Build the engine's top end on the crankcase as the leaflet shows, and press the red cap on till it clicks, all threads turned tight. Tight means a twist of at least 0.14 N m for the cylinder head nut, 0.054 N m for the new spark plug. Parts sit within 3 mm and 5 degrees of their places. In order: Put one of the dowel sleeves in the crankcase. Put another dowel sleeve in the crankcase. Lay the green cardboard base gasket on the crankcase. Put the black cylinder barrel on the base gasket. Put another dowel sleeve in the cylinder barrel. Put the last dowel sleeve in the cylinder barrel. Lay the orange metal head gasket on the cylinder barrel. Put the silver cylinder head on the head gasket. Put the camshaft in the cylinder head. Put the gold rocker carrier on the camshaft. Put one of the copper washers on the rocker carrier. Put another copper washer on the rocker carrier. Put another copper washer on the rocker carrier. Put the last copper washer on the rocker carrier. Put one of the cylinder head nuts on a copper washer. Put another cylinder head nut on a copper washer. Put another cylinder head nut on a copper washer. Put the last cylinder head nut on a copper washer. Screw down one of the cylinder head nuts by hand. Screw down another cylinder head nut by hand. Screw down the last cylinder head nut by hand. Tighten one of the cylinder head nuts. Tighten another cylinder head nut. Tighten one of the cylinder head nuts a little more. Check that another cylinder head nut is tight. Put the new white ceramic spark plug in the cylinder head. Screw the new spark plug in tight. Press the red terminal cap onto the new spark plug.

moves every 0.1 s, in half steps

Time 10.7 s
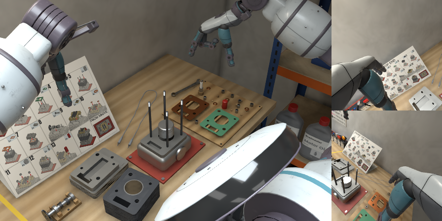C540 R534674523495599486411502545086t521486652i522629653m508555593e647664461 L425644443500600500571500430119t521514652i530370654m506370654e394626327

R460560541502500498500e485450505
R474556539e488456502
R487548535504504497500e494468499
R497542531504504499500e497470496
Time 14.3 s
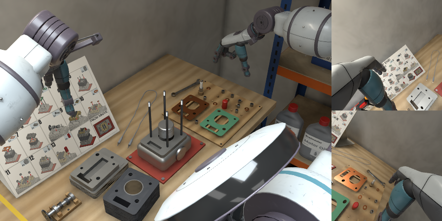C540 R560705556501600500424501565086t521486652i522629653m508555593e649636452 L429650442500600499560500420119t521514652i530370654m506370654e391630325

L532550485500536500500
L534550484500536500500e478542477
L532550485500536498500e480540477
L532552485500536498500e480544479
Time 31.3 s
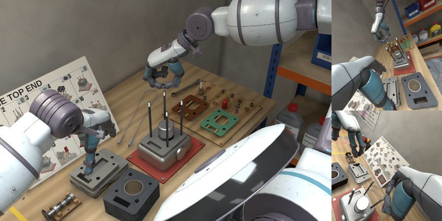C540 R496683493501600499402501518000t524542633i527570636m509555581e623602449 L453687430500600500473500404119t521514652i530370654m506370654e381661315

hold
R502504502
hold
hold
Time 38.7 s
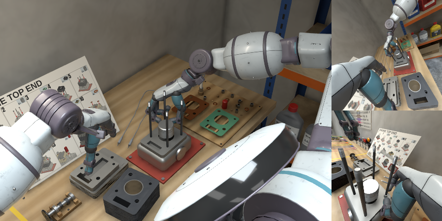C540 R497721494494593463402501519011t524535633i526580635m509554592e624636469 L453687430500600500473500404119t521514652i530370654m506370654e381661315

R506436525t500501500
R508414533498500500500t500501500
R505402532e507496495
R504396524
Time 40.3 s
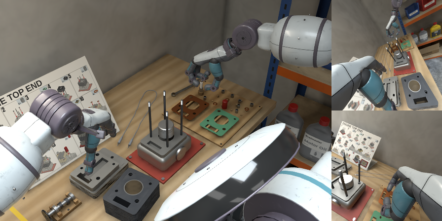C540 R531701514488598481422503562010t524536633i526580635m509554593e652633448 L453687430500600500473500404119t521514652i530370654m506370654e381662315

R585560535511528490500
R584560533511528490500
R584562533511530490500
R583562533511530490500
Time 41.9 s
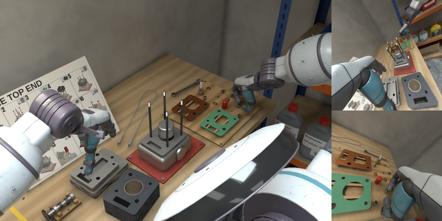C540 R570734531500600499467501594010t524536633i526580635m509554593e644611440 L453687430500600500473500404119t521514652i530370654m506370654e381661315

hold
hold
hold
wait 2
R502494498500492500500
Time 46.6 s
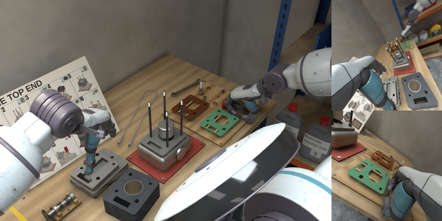C540 R567741522501600499424501565007t524538633i527576635m509554593e657628439 L453687430500600500473500404119t521514652i530370654m506370654e381661315

Rt500504500i501495500
Rt500503500i500495500
Ri500495500
Rt499503500i500495500
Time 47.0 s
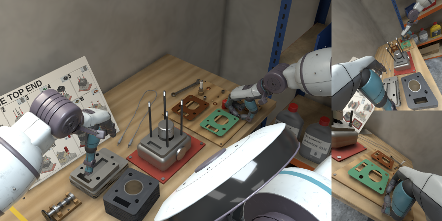C540 R567741522501600499424501565001t524541634i527571636m509554593e657628439 L453687430500600500473500404119t521514652i530370654m506370654e381661315

Rt500500499i500499499
R500502500t500502498i500498498m500500497
Rm500499496
Rt501504499i501497499
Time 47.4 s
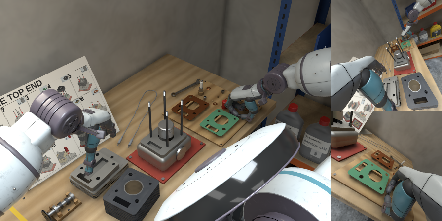C540 R567741522501600499424501565000t524542633i527570635m509554589e657628439 L453687430500600500473500404119t521514652i530370654m506370654e381661315

Rm500500496
Rm500500496
R500502500i500497499m500500496
Rm500500496
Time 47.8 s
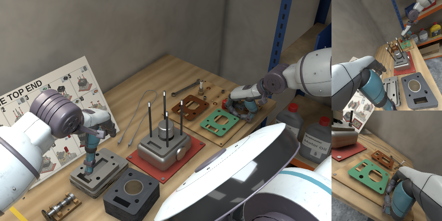C540 R567741522501600500424501565000t524542633i527570635m509554585e657628439 L453687430500600500473500404119t521514652i530370654m506370654e381661315

hold
Rm500501497
hold
hold
R500498500
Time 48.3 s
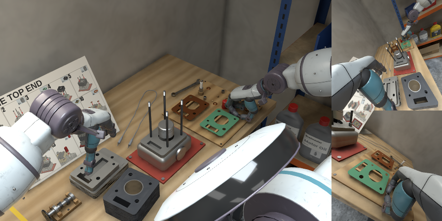C540 R567741522501600499424501565000t524542633i527570635m509555581e657628439 L453687430500600500473500404119t521514652i530370654m506370654e381661315

R500492500
R500478500
R498460498
R486436490500498500500
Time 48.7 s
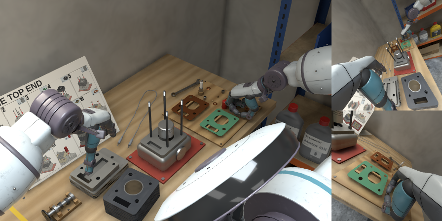C540 R567737522501600499424501565000t524542633i527570635m509555581e658627437 L453687430500600500473500404119t521514652i530370654m506370654e381661315

R474418480500494500500
R463406470500488500500
R453402463498486500500e508482476
R446408456498486500500
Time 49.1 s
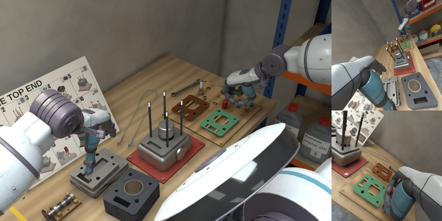C540 R560719517501600500420501560000t524542633i527570635m509555581e660623432 L453687430500600500473500404119t521514652i530370654m506370654e381661315

R437416452498486500500
R430424447498486500500
R425432441498486500500
R421438440500486502500e485486507
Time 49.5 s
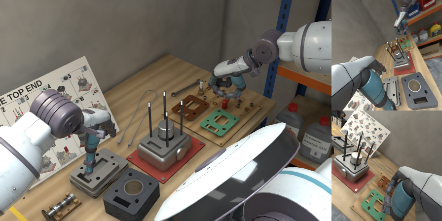C540 R547702506501600499414502552000t524542633i527570635m509555581e659619431 L453687430500600500473500404119t521514652i530370654m506370654e381661315

R421440438500484502500e482486511
R421440438498484502500e478486516
R421440438498484500500
R421440440498486500500
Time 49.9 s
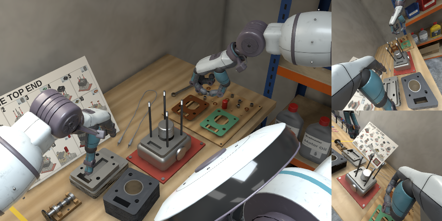C540 R530690493502600500409501542000t524542633i527570635m509555581e654615433 L453687430500600500473500404119t521514652i530370654m506370654e381661315

R421440440498486502500e467478520
R421440438498486502500e462472516
R421444438498484502500e456466517
R416468435498482502500e449470525
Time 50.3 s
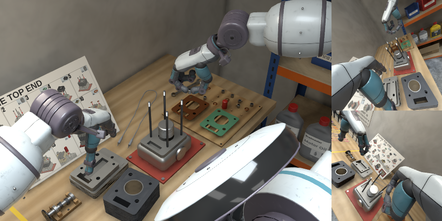C540 R514678480502600500405502532000t524542633i527570635m509555581e645608437 L453687430499600500473500404119t521514652i530370654m506370654e381661315

R417498437498480502500e442472530
R428530447498482502500e446484531
R447544462498486502500e458492529
R472540480498492502500e477502522
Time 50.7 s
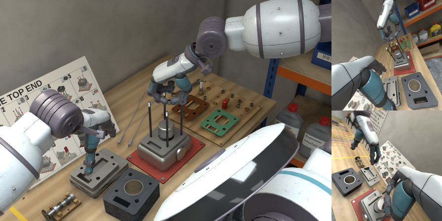C540 R500681469502600500402502520000t524542633i527570635m509555581e633603442 L452688430500600500473500404119t521514652i530370654m506370654e381661315

R493526495e492506512
R502514500e501506504
Re502504502
hold
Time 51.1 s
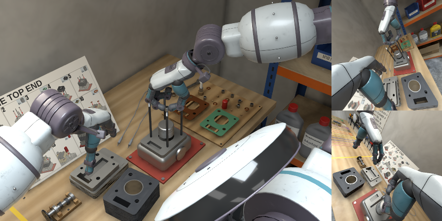C540 R499684468501600500402501519000t524542633i527570635m509555581e632603444 L453687430500600500473500404119t521514652i530370654m506370654e381661315

hold
hold
hold
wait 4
R500502500500498500500
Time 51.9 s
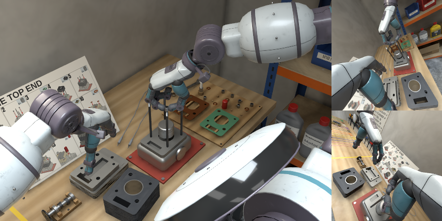C540 R499684468501600499402501519000t524542633i527570635m509555581e632603444 L453687430500600500473500404119t521514652i530370654m506370654e381661315

hold
R500504502
R500506502
R500506500500500502500
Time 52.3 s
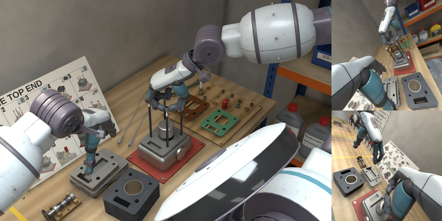C540 R499685468501600499402501518000t524542633i527570635m509555581e633604444 L453687430500600500473500404119t521514652i530370654m506370654e381661315

R500506500
R500506500
R500506500
R500506500
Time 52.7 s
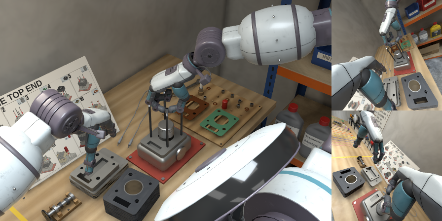C540 R499686468500600500402500518000t524542633i527570635m509555581e633605445 L453687430500600500473500404119t521514652i530370654m506370654e381661315

R500506500
R500506500
R498506500
R498506500
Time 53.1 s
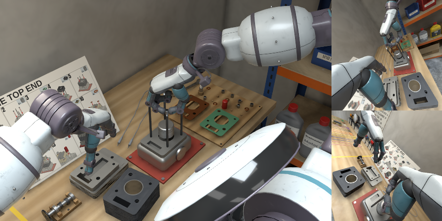C540 R499688468500600500402500518000t524542633i527570635m509555581e633605445 L453687430500600500473500404119t521514652i530370654m506370654e381661315

R500506500
R500500500
hold
hold
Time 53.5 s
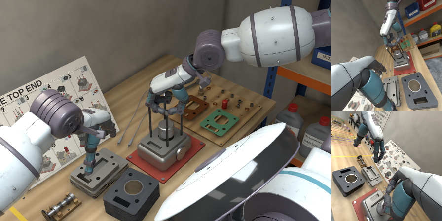C540 R499688468500600500402500518000t524542633i527570635m509555581e633605445 L453687430500600500473500404119t521514652i530370654m506370654e381661315

hold
hold
hold
R500512502492500501500
R500526502482500503500
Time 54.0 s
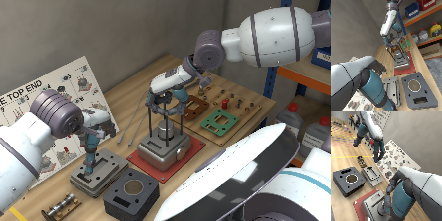C540 R499689468499600496402500518000t524542633i527570635m509555581e633606446 L453687430500600500473500404119t521514652i530370654m506370654e381661315

R501540506470500505500
R501550508466500506500
R501564508472500505500
R500568502484500503500i501496498e499546529
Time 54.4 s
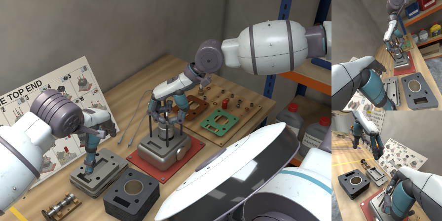C540 R499700468496597476402501518000t525542633i527570635m509555581e635622455 L453687431499600500473500404119t521514652i530370654m506370654e381661315

R500560500t500502500i500498499m500500501e495522517
R500544500m500500502e494512511
R500524500m500500503e497508507
Re500504502
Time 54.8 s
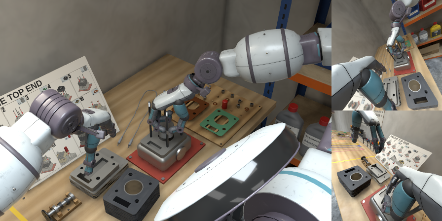C540 R499708468496597475402501518000t525542634i527570635m509555584e634625458 L453687430500600500473500404119t521514652i530370654m506370654e381661315

hold
R500500500
Rm500500501
Rt500501500i500499500m500500501
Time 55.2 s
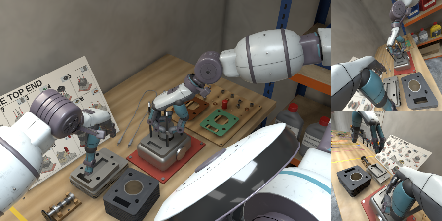C540 R499708468496597475402501518000t524542634i527570635m509555585e634625458 L453687430500600500473500404119t521514652i530370654m506370654e381661315

Rt500499500i500501500m500500499
Rm500500499
Rt500499500i500501500
Rt500499500i500501500
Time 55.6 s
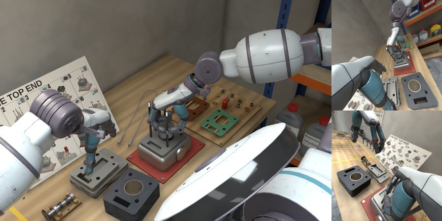C540 R499708468496597475402501518002t524541634i527571635m509555584e634625458 L453687430500600500473500404119t521514652i530370654m506370654e381661315

Rt500496500i499503500
Rt500494500i499508500m500500503
Rm500500506
Rt500499500m500500507
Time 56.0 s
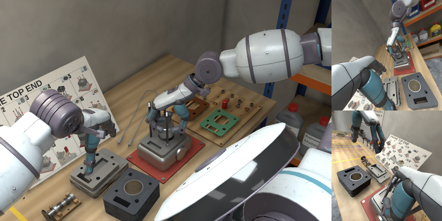C540 R499708468496597475402501518011t524535634i526578635m509555588e634625458 L453687430500600500473500404119t521514652i530370654m506370654e381661315

hold
Rm499500503
Rt500501499
hold
Rm500500501
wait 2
R501488504e502498498
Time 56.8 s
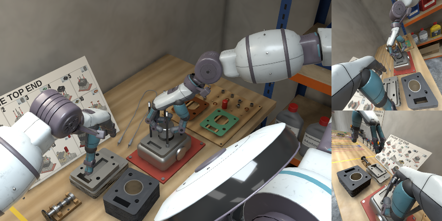C540 R499708468496597475402501518010t524537633i526579636m508554593e634625458 L453687430500600500473500404119t521514652i530370654m506370654e381661315

R502472510e505496495
R505448519e511494490
R507428529e512496490
R508412533e510492488
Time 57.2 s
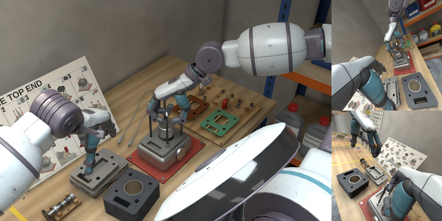C540 R500699471496597475402501518009t524537633i527578635m508554593e636625457 L453687430500600500473500404119t521514652i530370654m506370654e381661315

R506406534i499502500e504488489
R501416528i498505500e502484489
R500444510496502501500e499484492
R498468500e499488494
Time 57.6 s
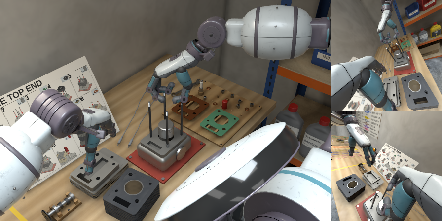C540 R500683476496597475402500518010t524537633i526580635m508554593e637622455 L453687431500600500473500404119t521514652i530370654m506370654e381661315

Ri500499500e498496498
Ri500499500
R500502502
hold
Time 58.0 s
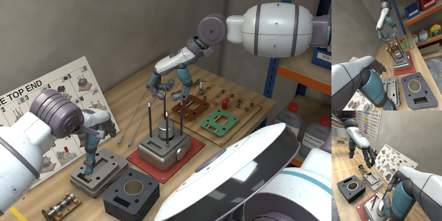C540 R500682476496597475402500518010t524537633i526580635m508554593e637622454 L453687430500600500473500404119t521514652i530370654m506370654e381661315

hold
Rt500499502i500502503m500500501
Rt500492510i498512513m500501514
Rt500474519i498529519m498512538
Rt500461517i502541514m497547555
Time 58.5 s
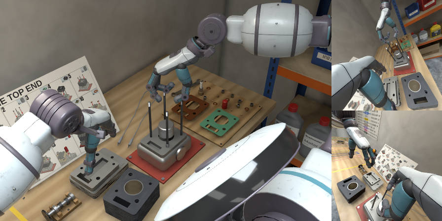C540 R500682476496597475402500518027t524527644i524594649m508555610e637622454 L453687430500600500473500404119t521514652i530370654m506370654e381661315

Rt498461509i504534505m498571545
Rt498474501i505517500m500562522
Rt498488498i503517497m501529503
Ri504522494m500511499
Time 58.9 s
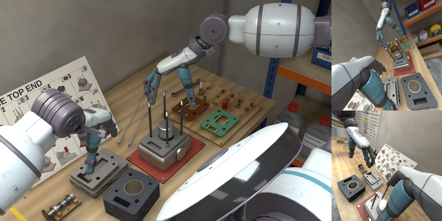C540 R502682476496597475402500519111t522488652i526613658m506626655e637622454 L453687430499600500473500404119t521514652i530370654m506370654e381661315

Rt499498499i505525492
Ri506529491
Ri507532489
Ri508535488
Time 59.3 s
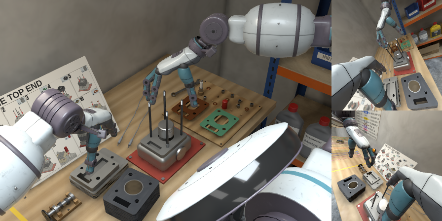C540 R502682476496597475402501519115t521486652i527614658m506630654e637622454 L453687430499600500473500404119t521514652i530370654m506370654e381661315

Ri509536486
Ri509538484
Ri510540483
Ri510542481
